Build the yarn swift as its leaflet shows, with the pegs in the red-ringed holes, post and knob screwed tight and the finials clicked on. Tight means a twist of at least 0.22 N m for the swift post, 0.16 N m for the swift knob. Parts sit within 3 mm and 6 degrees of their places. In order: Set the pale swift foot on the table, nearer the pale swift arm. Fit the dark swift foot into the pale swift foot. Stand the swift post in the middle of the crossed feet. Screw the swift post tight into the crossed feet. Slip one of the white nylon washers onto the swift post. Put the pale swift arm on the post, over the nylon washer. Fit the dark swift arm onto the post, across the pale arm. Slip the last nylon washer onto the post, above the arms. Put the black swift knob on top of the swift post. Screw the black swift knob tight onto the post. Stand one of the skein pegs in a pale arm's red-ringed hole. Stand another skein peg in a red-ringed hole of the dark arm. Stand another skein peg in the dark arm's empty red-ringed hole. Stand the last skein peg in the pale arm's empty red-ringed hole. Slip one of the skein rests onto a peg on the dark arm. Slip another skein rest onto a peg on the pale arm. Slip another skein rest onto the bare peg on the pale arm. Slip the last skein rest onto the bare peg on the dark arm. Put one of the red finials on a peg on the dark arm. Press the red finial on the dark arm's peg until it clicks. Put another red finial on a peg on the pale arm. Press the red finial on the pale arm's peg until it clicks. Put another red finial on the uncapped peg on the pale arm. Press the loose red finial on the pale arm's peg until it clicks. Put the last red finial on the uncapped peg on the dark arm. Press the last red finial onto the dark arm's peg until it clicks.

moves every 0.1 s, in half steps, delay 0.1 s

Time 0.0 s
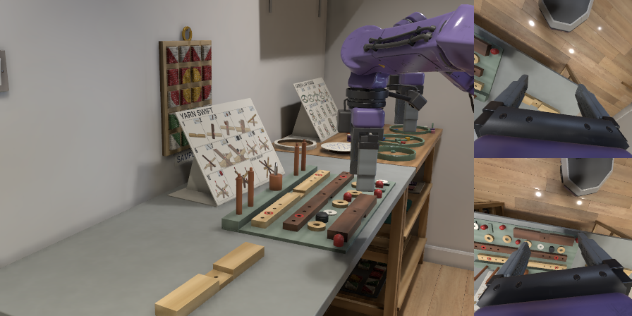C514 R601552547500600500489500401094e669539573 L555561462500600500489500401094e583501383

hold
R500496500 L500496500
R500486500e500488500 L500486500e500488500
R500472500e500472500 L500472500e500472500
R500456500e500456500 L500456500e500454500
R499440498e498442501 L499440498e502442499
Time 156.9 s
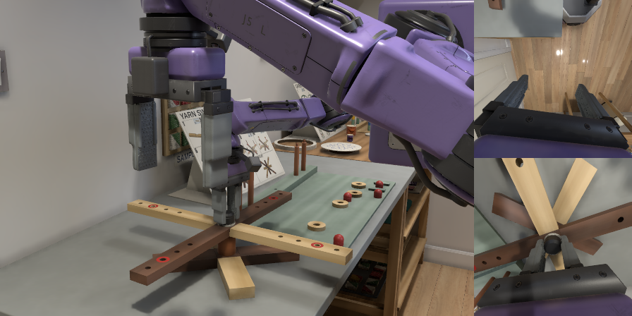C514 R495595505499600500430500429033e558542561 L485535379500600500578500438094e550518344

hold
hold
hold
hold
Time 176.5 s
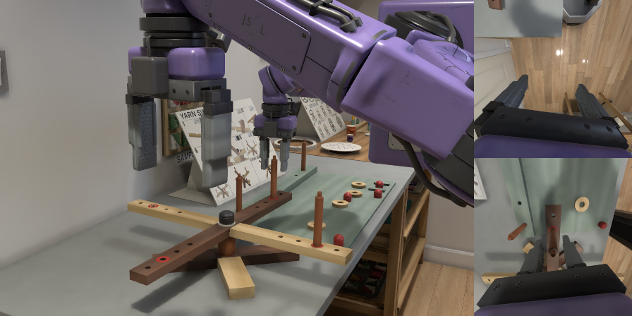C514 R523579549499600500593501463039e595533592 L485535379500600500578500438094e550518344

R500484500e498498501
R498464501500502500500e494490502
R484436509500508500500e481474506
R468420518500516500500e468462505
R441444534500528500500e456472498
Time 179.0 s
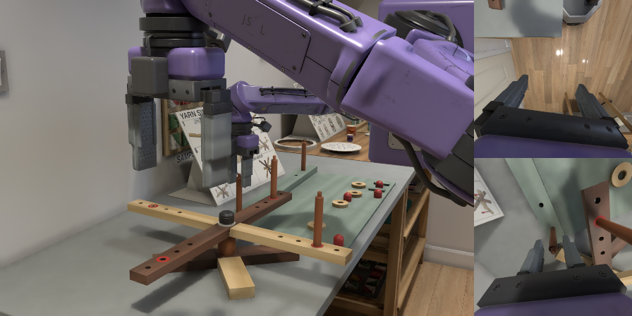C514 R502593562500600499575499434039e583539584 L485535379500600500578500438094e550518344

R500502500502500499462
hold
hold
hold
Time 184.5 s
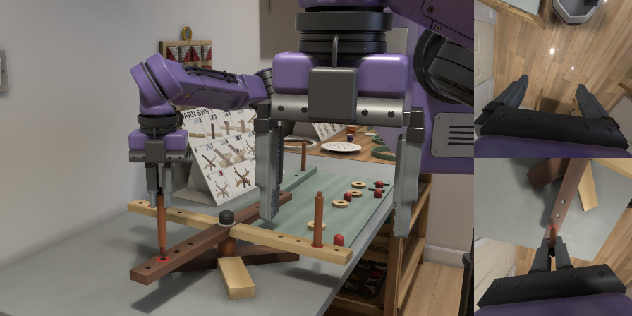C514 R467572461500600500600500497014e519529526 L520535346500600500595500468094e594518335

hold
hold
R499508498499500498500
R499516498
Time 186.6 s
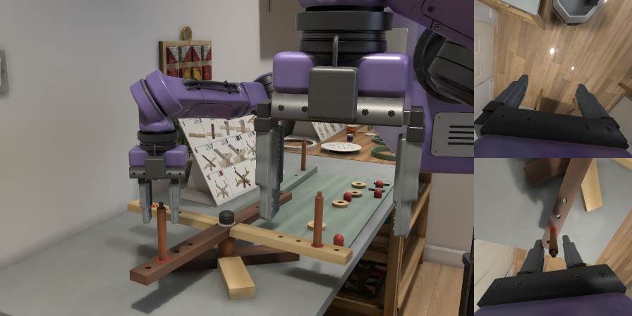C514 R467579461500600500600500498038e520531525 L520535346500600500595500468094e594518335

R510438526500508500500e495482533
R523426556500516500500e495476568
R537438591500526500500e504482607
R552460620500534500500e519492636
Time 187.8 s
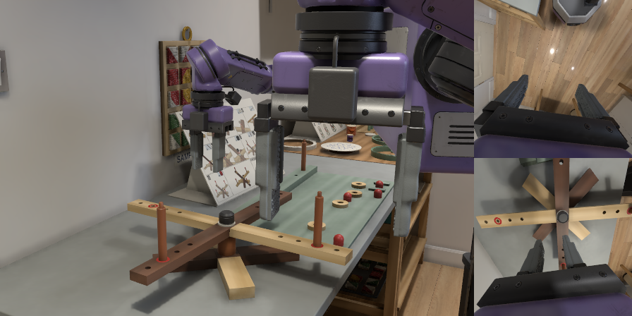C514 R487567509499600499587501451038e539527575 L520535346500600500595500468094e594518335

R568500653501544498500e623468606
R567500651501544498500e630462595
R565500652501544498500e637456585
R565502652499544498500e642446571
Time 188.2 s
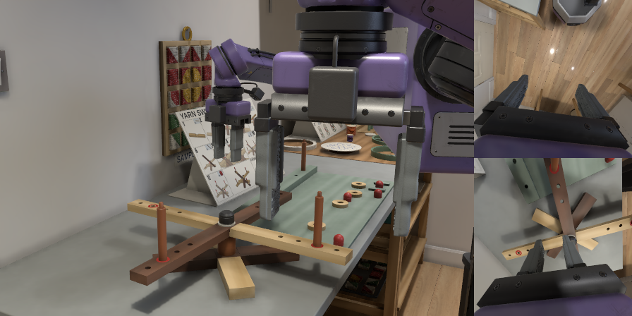C514 R496567529499600499576500435038e552523587 L520535346500600500595500468094e594518335

R565502652499542498500e645434560
R565504652499542498500e644428545
R565504652501542498500
R565504652501542498500
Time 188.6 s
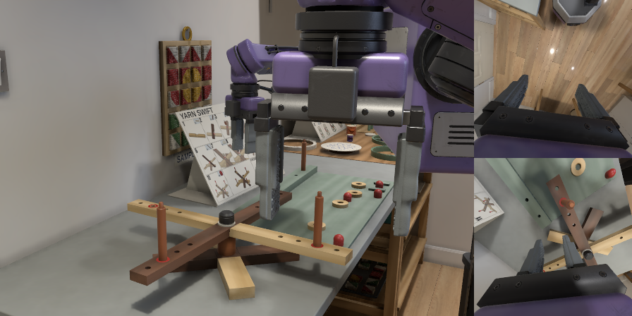C514 R506567551499600499560499420038e574515597 L520535346500600500595500468094e594518335

R565504652502544499500
R565506650502544499500
R565506650500544500500
R565508650500542500500
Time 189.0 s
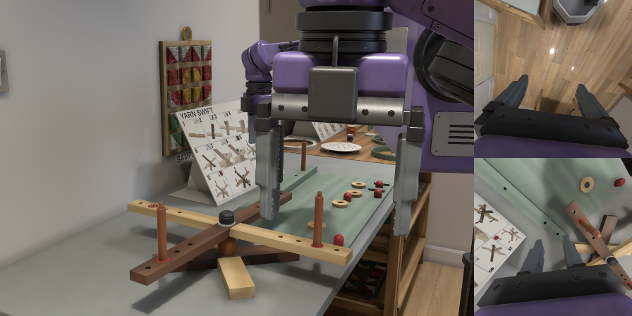C514 R516568573500600499541499409038e593503599 L520535346500600500595500468094e594518335

R563510652500542500500
R563510650502542499500
R563512650502544499500
R565512650502544499500e539468482
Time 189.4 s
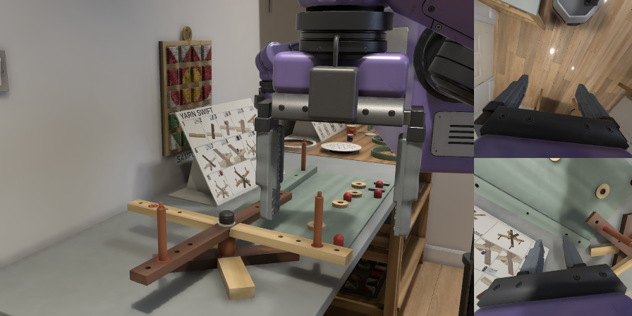C514 R526570598500600499518499402038e607493595 L520535346500600500595500468094e594518335

R565514650500544500500e530480487
R565516652500542500500e518484491
R565516650500542500500
R565518650502542499500
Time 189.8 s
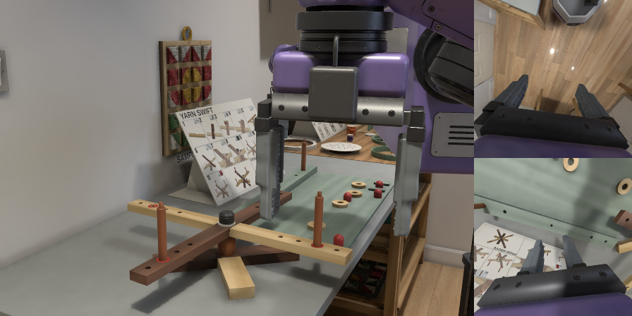C514 R535572617500600499498499400038e611491594 L520535346500600500595500468094e594518335

R565518650502542499500
R565520650502542499500
R564522648502542499500
R564522648502542499500
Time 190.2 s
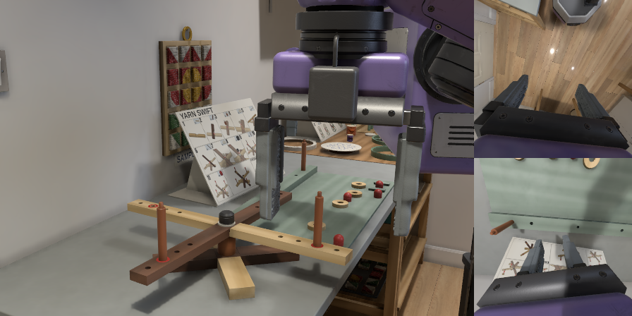C514 R546575642500600499474499403038e609493595 L520535346500600500595500468094e594518335

R563524646502542499500
R560524641502542499500
R549522619502534499500
R538516593502528499500
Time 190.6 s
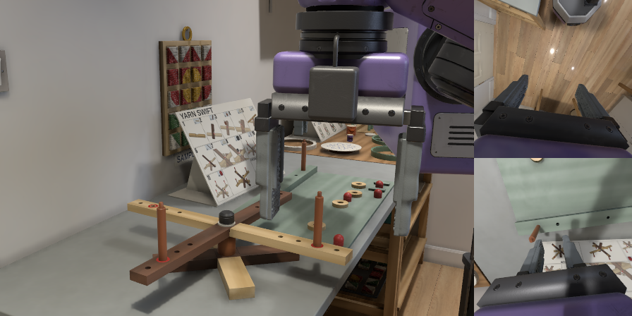C514 R554578661499600499456499410038e604498597 L520535346500600500595500468094e594518335

R523510558
hold
hold
hold
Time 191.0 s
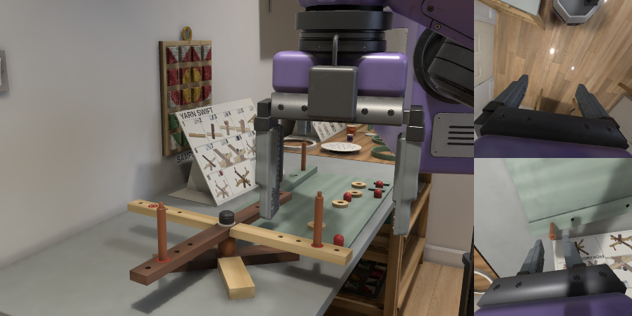C514 R558580670500600499448499414038e596504598 L520535346500600500595500468094e594518335

hold
hold
R498516501
R498532501
R498554501
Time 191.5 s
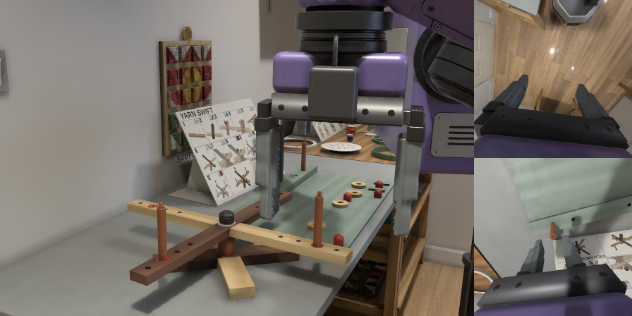C514 R558581670500600500448499415038e595505598 L520535346500600500595500468094e594518335

R500568500502500499500
R500568500
R500560500
R500540500
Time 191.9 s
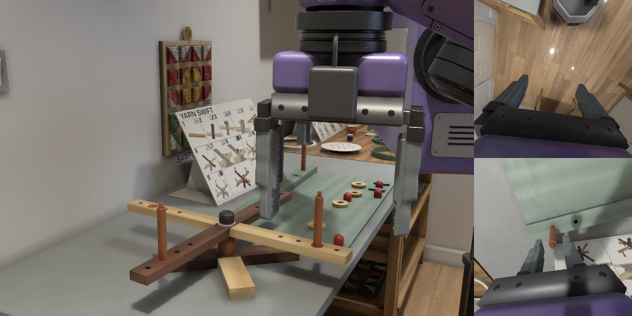C514 R558591670500600500448500415038e592508599 L520535346500600500595500468094e594518335

hold
hold
R500502500500500500462
hold
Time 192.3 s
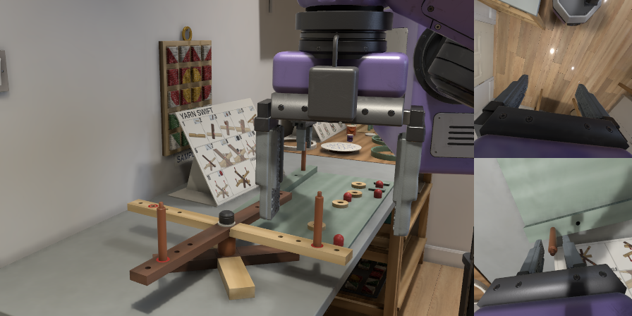C514 R558594670500600500448500415038e590509599 L520535346500600500595500468094e594518335

hold
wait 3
R500480500
R499460498
R490428488500496500500
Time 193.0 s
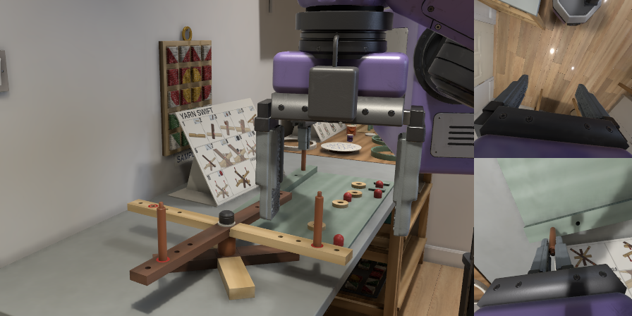C514 R558593670500600500448500415015e590509599 L520535346500600500595500468094e594518335

R480410473500492500500
R454414443500480500500e554448493
R433432413500472500500
R414452392498464501500
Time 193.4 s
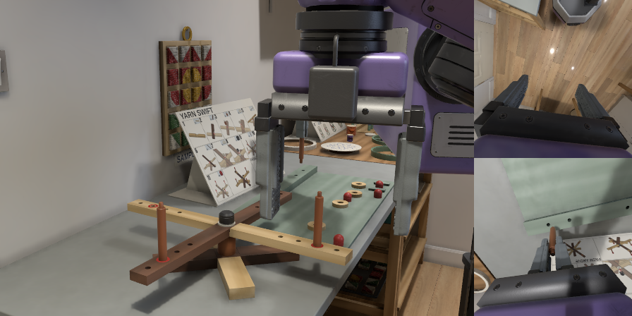C514 R553580664500600501454501411015e599502598 L520535346500600500595500468094e594518335

R405464380498462501500
R400470377498460501500
R399474375498458501500
R398476373498458501500
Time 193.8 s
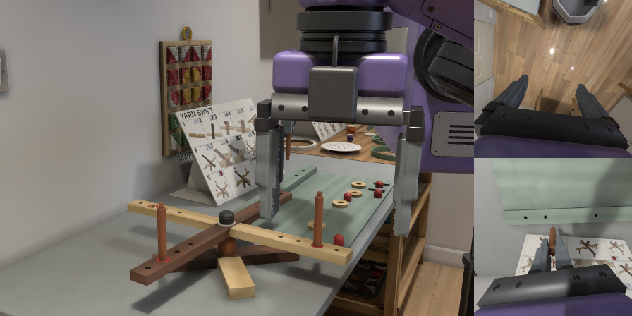C514 R538575647500600500473500404015e602498597 L520535346500600500595500468094e594518335

R400478373498458501500
R398480373498458501500
R399482375500458500500
R399484375500458500500
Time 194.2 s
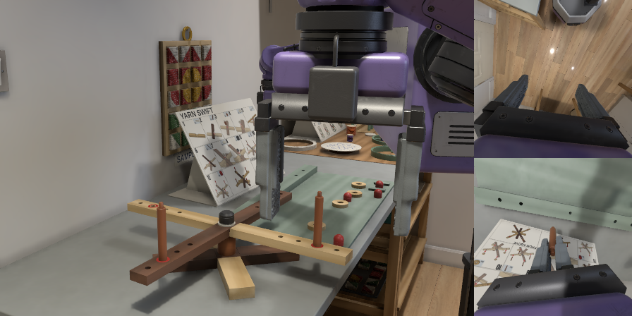C514 R525572631500600500491500400015e601499597 L520535346500600500595500468094e594518335

R399484375500458500500
R400486373498458501500
R400488373498458501500
R402490372500458500500
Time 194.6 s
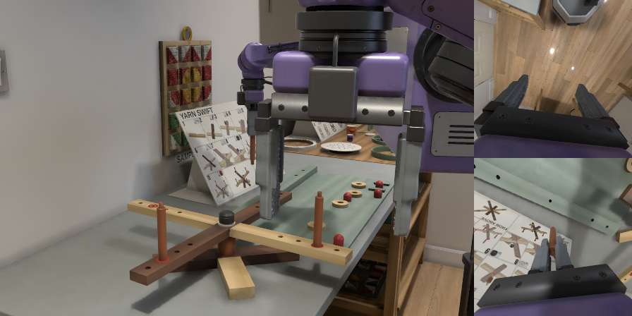C514 R510570613500600500513500401015e593503599 L520535346500600500595500468094e594518335

R402492372500460500500e412546492
R404494370501460502500e405548488
R406496369501460502500e401552481
R408498369501458502500
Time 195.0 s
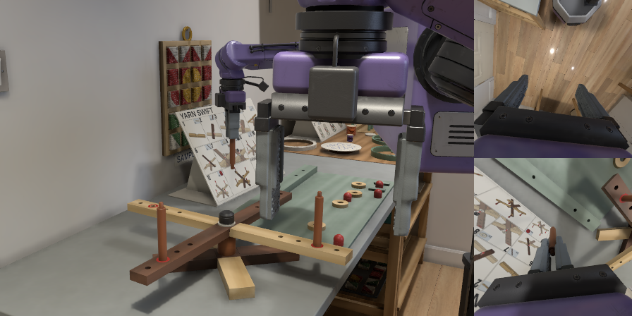C514 R493569591500600500536500407015e577512598 L520535346500600500595500468094e594518335

R408500369500458500500
R407502367498458501500
R407504367498458501500
R405504367501458502500e388536439
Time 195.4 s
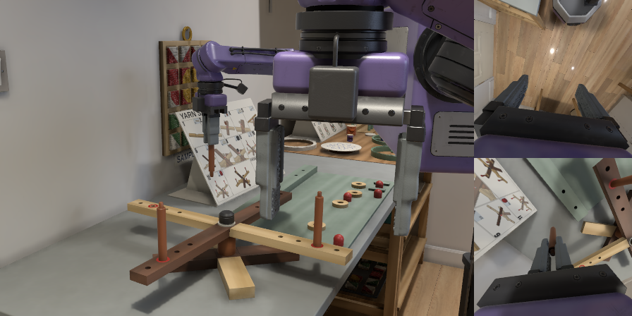C514 R479569572500600499555499417015e561518592 L520535346500600500595500468094e594518335

R406504369501458502500
R406506369501458502500
R408506369501458502500e393522410
R408510369501460502500e396518401
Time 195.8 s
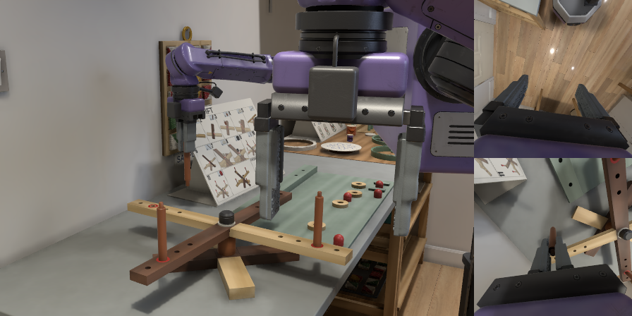C514 R467570556500600499570499428015e548521585 L520535346500600500595500468094e594518335

R411510374501460502500e405516394
R425514393501466502500
R442514417499474502500
R465510450499484502500
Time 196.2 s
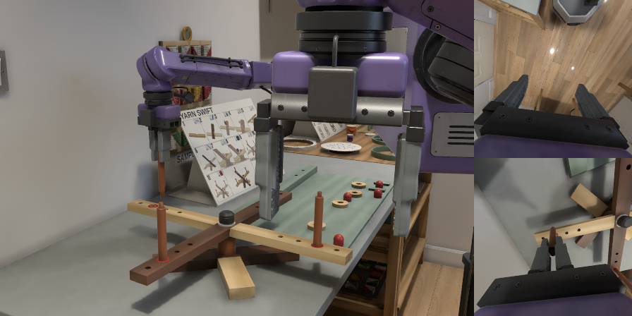C514 R453572536500600500583500445015e531524567 L520535346500600500595500468094e594518335

hold
R493502492
hold
hold
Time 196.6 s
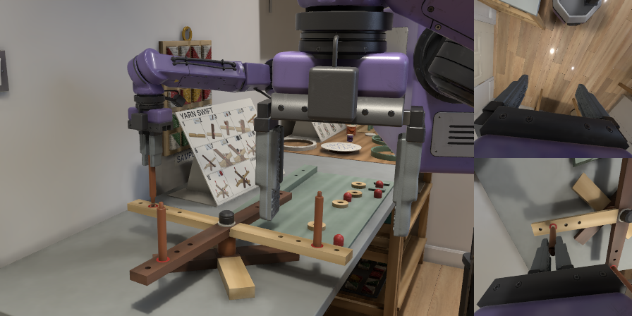C514 R451572533499600499585500448015e529524564 L520535346500600500595500468094e594518335

hold
R500508500
R499516498502500499500
R500524500
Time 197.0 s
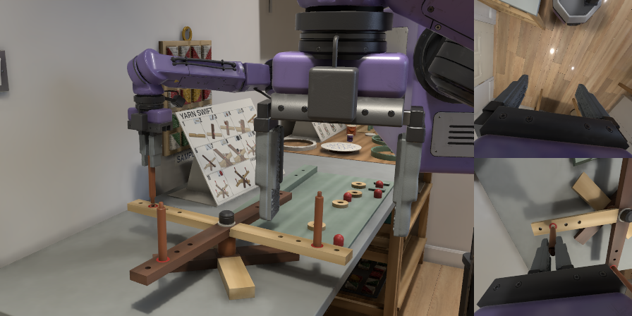C514 R450573533500600499585500448015e529524564 L520535346500600500595500468094e594518335

R499528498
R500530500
R500528500
R500520500
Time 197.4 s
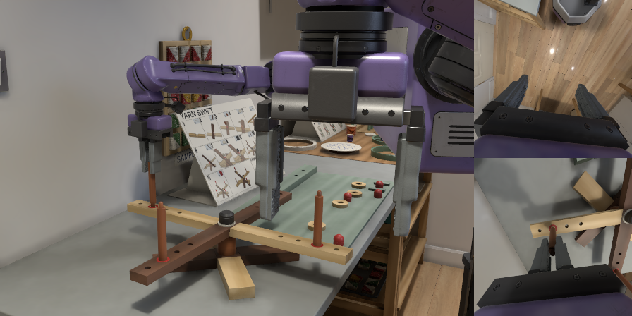C514 R450577533500600500585500448015e529525563 L520535346500600500595500468094e594518335

hold
hold
R500502500
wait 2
R500500500500500500524
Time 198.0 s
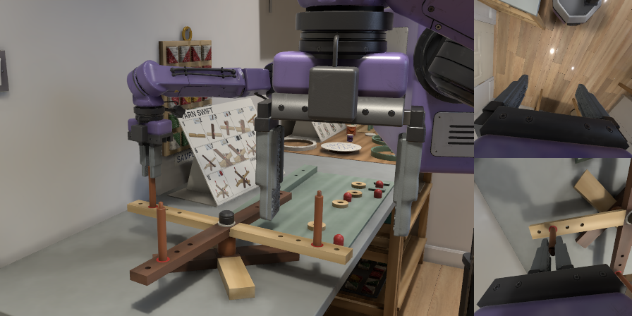C514 R450579533500600500585500448015e529526563 L520535346500600500595500468094e594518335

hold
hold
hold
hold
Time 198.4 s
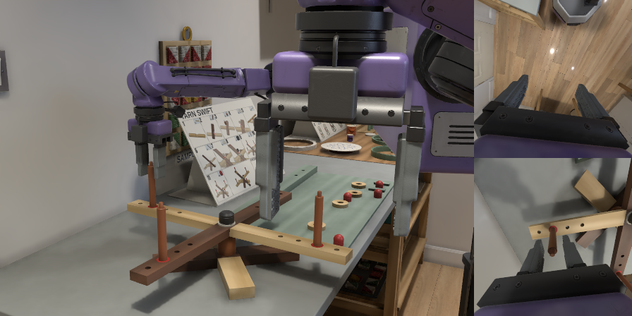C514 R450579533500600500585500448039e529526563 L520535346500600500595500468094e594518335

hold
hold
R500482500e500500500
R505462503
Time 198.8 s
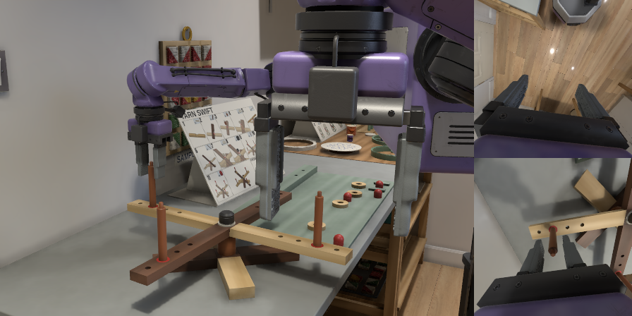C514 R450579533500600500585500448039e529526563 L520535346500600500595500468094e594518335

R523438516501502498500
R549428534505506496500
R584446553508510493500e549476575
R612476569512512492500e572486591
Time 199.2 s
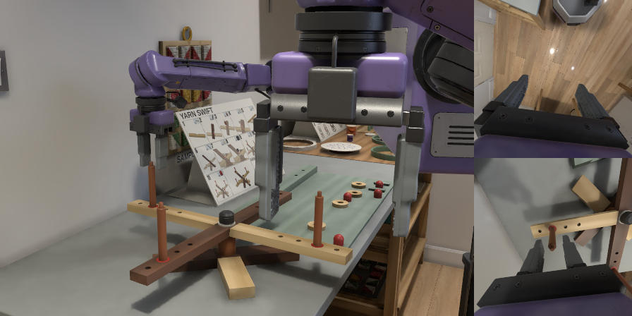C514 R453572534500600500585500447039e530523566 L520535346500600500595500468094e594518335

R630504581514514490500e588494595
R636520587513514488500e598494592
R640528588513514488500e604492586
R640530586513514486500
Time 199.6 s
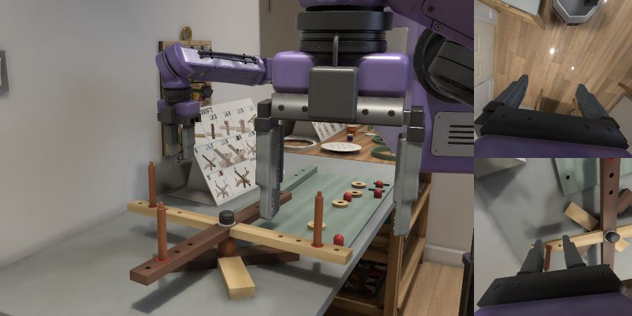C514 R469570544503600506581501442039e542522580 L520535346500600500595500468094e594518335

R642532586514516485500
R642532586514516485500
R644532585514516485500
R642532588513516486500
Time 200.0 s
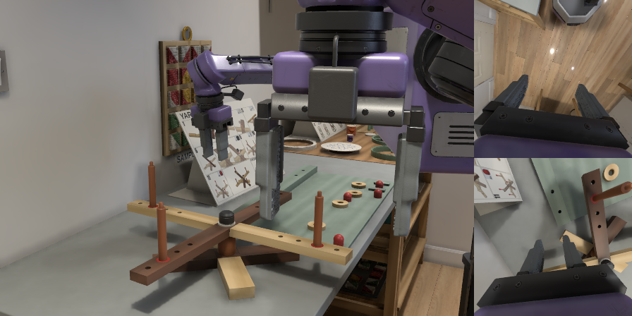C514 R492574559511598514576501435039e562518593 L520535346500600500595500468094e594518335

R644532585513514486500
R644534585513514486518
R642534586513514486500
R642536586513516486500
